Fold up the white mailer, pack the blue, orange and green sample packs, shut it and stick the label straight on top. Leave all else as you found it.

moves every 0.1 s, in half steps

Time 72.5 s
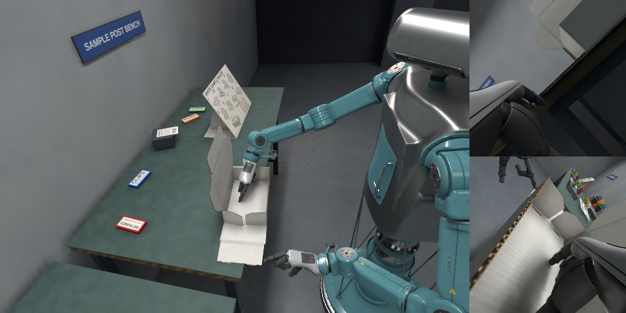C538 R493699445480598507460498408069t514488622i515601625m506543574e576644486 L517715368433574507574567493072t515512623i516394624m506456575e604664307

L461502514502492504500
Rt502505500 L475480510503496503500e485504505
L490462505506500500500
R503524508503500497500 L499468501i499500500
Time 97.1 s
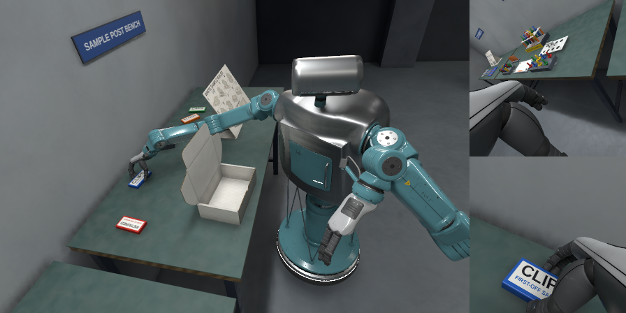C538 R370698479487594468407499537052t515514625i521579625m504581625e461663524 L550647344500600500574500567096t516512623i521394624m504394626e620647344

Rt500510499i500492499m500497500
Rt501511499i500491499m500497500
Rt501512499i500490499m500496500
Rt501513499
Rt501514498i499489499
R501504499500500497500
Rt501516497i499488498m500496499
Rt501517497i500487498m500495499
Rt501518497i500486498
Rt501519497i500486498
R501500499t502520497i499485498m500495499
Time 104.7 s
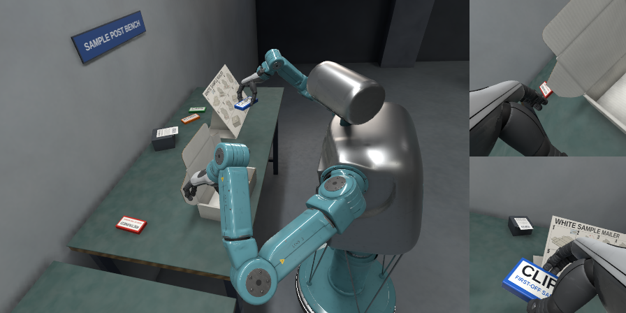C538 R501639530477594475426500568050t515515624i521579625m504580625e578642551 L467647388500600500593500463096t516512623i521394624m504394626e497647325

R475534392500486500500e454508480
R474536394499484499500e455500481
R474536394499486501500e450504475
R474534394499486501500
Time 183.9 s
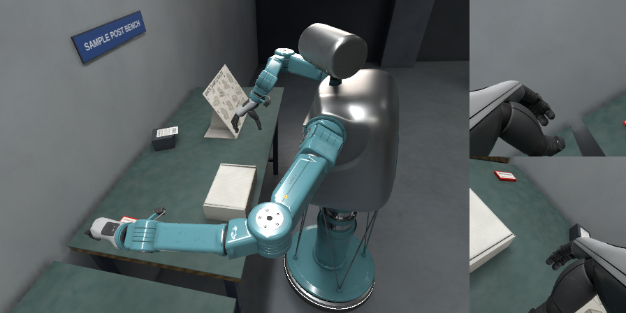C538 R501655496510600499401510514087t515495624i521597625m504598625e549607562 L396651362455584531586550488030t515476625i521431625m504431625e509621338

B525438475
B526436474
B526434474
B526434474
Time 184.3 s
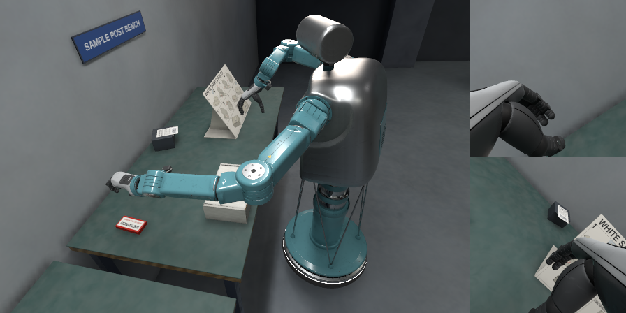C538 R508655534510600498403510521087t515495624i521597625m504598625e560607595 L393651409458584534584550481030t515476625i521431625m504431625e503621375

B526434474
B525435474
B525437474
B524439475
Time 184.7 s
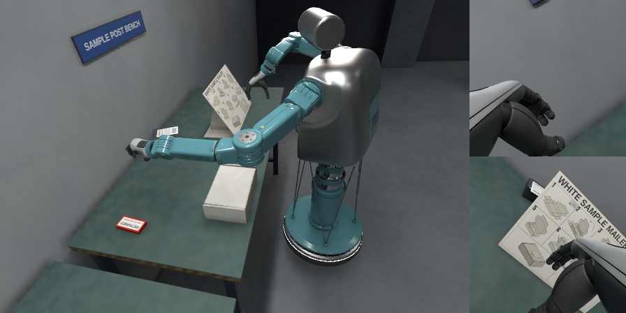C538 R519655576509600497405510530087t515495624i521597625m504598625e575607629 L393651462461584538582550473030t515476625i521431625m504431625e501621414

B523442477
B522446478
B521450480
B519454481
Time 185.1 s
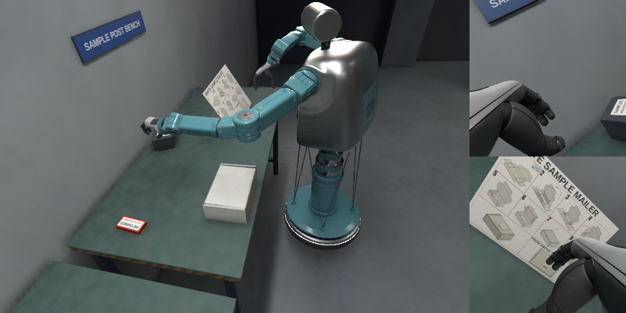C538 R528655603509600496407510536087t515495624i521597625m504598625e590607656 L396651497463584540581550469030t515476625i521431625m504431625e501621447

B516459483
B514464486
B512470488
B510476490
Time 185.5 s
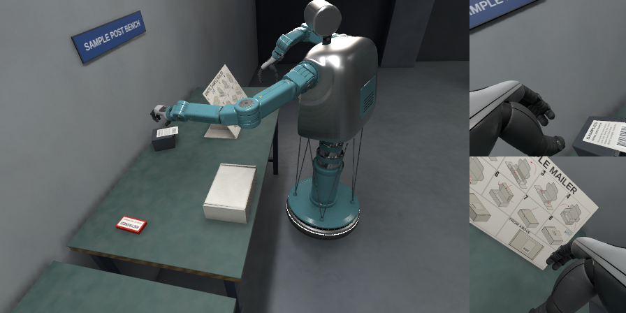C538 R538655625509600496409510540087t515495624i521597625m504598625e601607673 L400651525465584542579550465030t515476625i521431625m504431625e502621468

B508483493
B505489496
hold
hold
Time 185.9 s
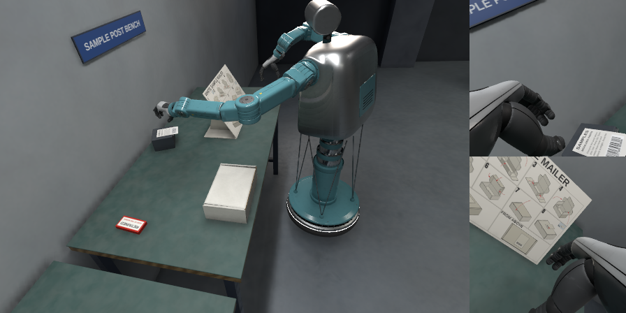C538 R540655630509600496409510541087t515495624i521597625m504598625e604607679 L401651532466584542579550464030t515476625i521431625m504431625e503621476

hold
hold
hold
hold
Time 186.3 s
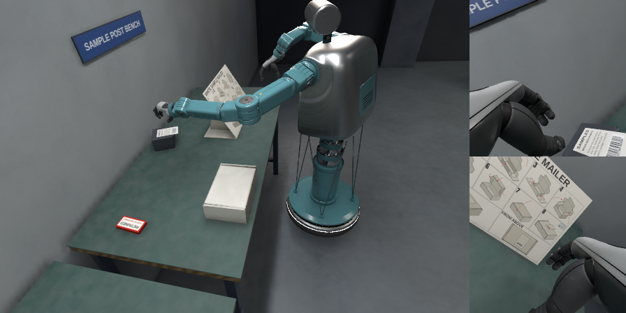C538 R540655630509600496409510541087t515495624i521597625m504598625e604607679 L401651531466584542579550464030t515476625i521431625m504431625e503621475

hold
L506508505504500504500
L510518509507498507500
L515520510510496506500
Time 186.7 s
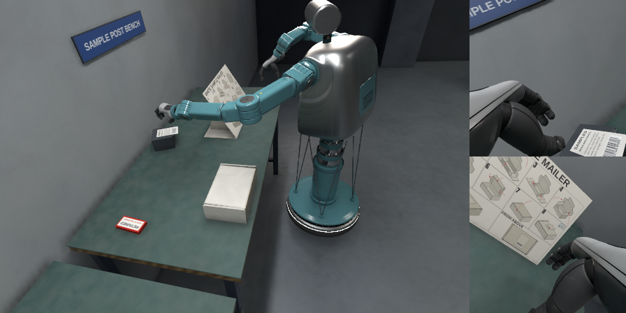C538 R540655630509600496409510541087t515495624i521597625m504598625e604607679 L403653533463581545577554466030t515476625i521431625m504431625e504620474

L513520512510496506500
L512522513509496508500
L513526512509496508500
L524542516515494510500
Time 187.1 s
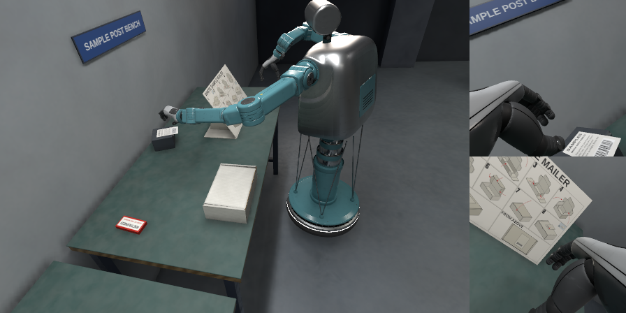C538 R540655630509600496409510541087t515495624i521597625m504598625e604607679 L405657535458576549575560472030t515476625i521431625m504431625e505622472

L535560521522490517500
L538566523527486521500
L536564526527488521500
L527560530524490518500
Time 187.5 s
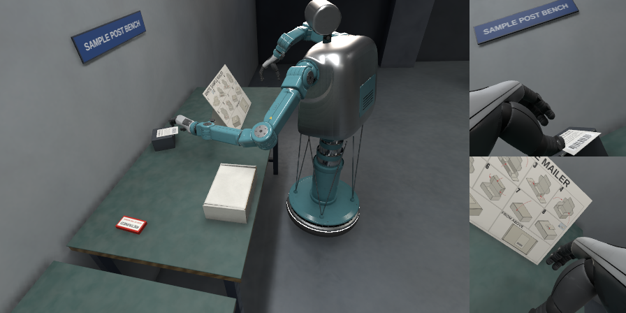C538 R540655630509600496409510541087t515495624i521597625m504598625e604607679 L413671541443559557567574492030t515476625i521431625m504431625e517653475

L517556529521492516500
L500548527515494510500
L483540525e502548582
L473526524e482516556
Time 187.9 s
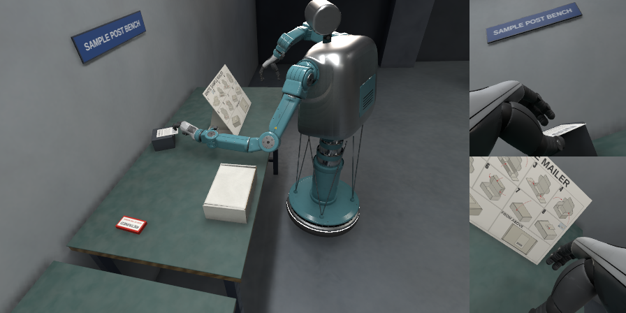C538 R540654630509600496409510541087t515495624i521597625m504598625e604606679 L411680546437550560562578500030t515476625i521431625m504431625e524674495

L471514520501500501500e477504541
L473508516e475498531
L472504513e476494527
L481502510e483494519
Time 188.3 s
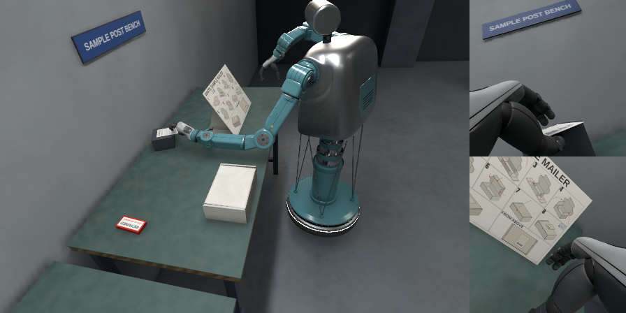C538 R540655630509600496409510541087t515495624i521597625m504598625e604607679 L405681550437549560562579501030t515476625i521431625m504431625e519674503

Le493496507
hold
hold
Lt500499500m500501500
Lt500494500i500504500m500505500
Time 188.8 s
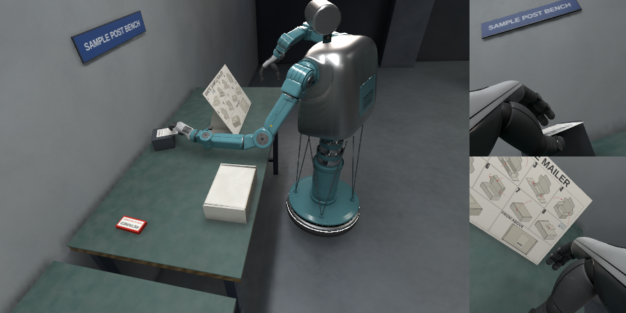C538 R540655630509600496409510541087t515495624i521597625m504598625e604606679 L405681550437549560562578501029t515475625i521431625m504432625e518674504

Lm500505500
Lt500494500i500504500m500505500
Lt500495500i500504500m500505500
Lt500495500i500504500m500505500
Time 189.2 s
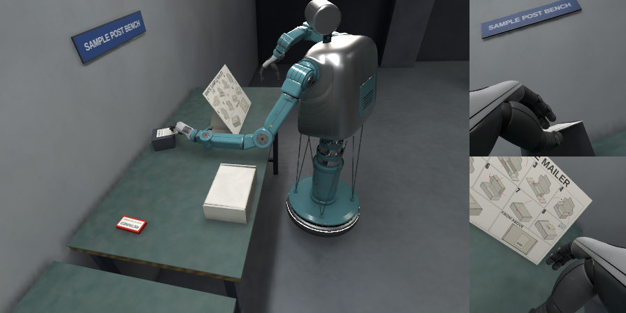C538 R540655630509600496409510541087t515495624i521597625m504598625e604606679 L405681550437549560562578501015t515468625i521437625m504439626e518674504

Lt500495500i500504500m500506500
Lt500494500i500505500m500506500
Lt500494500i500505500m500506500
Lt500494499i500505500m500501499
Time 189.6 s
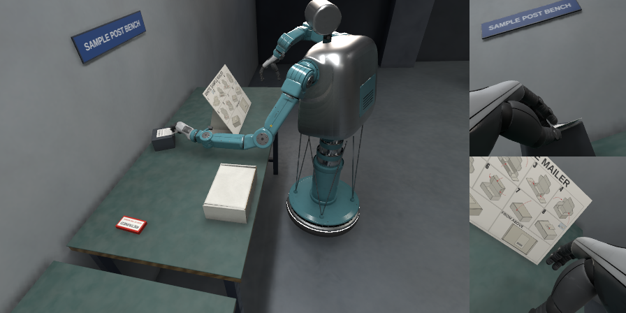C538 R540655630509600496409510541087t515495624i521597625m504598625e604606679 L405681550437549560562579501005t515463625i521442625m504443626e518674504

Lt500500499i500505500m500501499
Li500505500
Li500505500
Lt500494499i500501499m500502499
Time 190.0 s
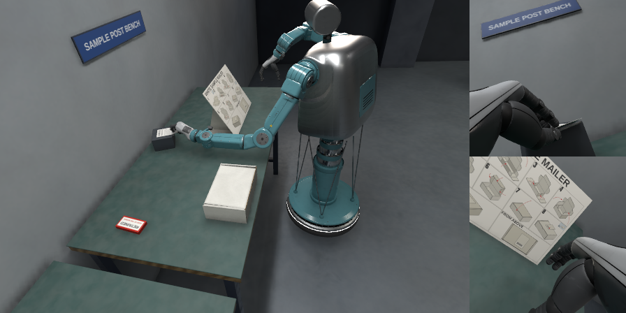C538 R540655630509600496409510541087t515495624i521597625m504598625e604606679 L405681550437549560562579501003t515463624i521448626m504443626e518674504

Lt501489498i500502498m500503499
Lt501487496i499504497m500504498
Lt501490497
L499494499t500492497i499507497m500506497
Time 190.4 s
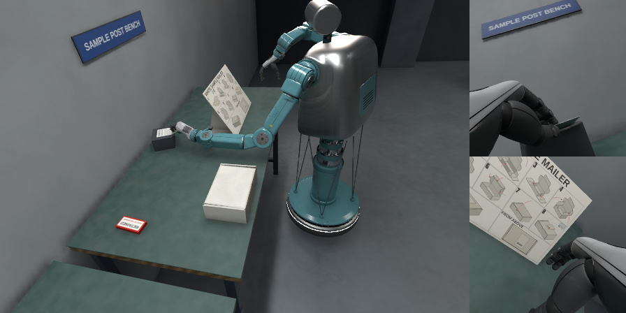C538 R540655630509600496409510541087t515495624i521597625m504598625e604606679 L405681550437549560562579501000t516458624i521447625m504443626e518674504

L497482500
L496470499i500506498
L497464497m501502499
L494460498
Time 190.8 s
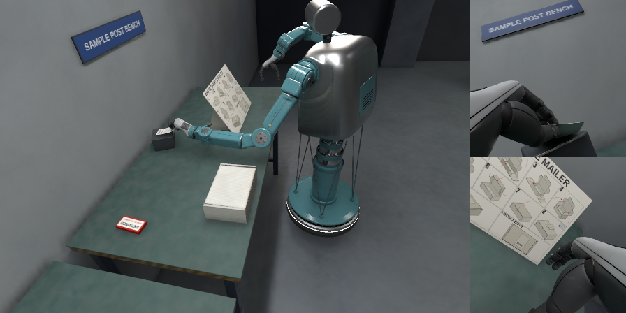C538 R540655630509600496409510541087t515495624i521597625m504598625e604606679 L404676550437549560562578501000t515458624i521447625m504446624e517671500

L491454498i500506498
L487450496
L484448497
L486444498
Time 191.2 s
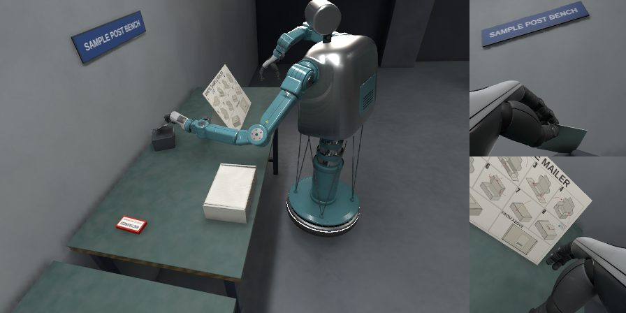C538 R540655630509600496409510541087t515495624i521597625m504598625e604606679 L401664549437549560562578501000t515458623i521447625m504445624e512664493

L489440498
L493434499
L497428500
L499446499
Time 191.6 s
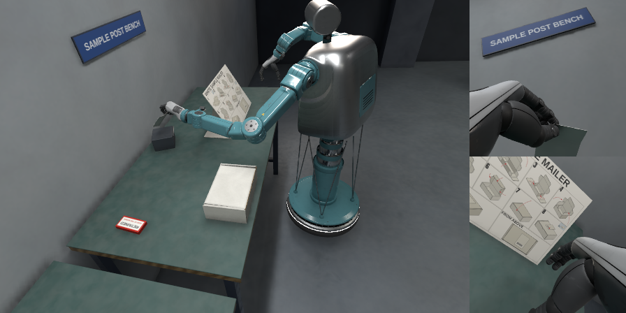C538 R540655630509600496409510541087t515495624i521597625m504598625e604606679 L400650549437549560562579501000t515458623i521447625m504445624e507651485

L500474500
hold
Lt502493498
hold
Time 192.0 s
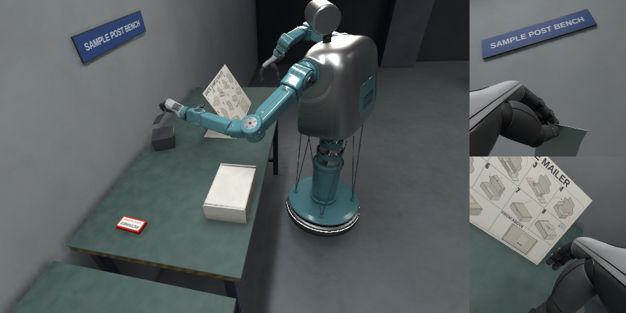C538 R540655630509600496409510541087t515495624i521597625m504598625e604606679 L400649549437549560562578501000t516458624i521447625m504445624e506647483

B500502503
B499505510
B497510519
B495515529
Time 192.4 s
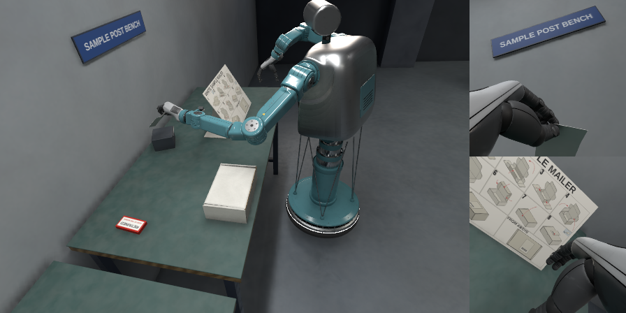C538 R535655624509600496408510537087t515495624i521597625m504598625e599606677 L399649538434549557562578503000t516458624i522447625m504445624e507647478

B494519539
B493523547
B492527554
B491530561
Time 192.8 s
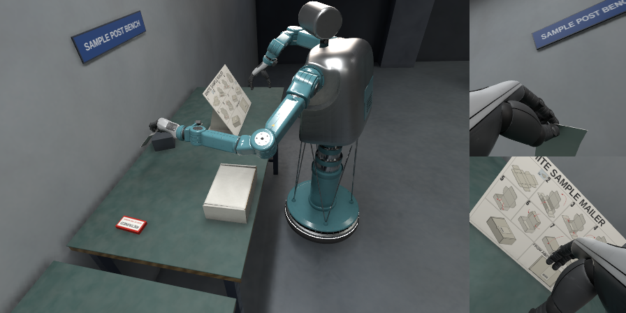C538 R521655600510599498403510523087t515495624i521597625m504598625e578606663 L400649494427549547561578513000t516458624i522447625m504445624e515647454

B489533567
B488535572
B488537576
B487538578
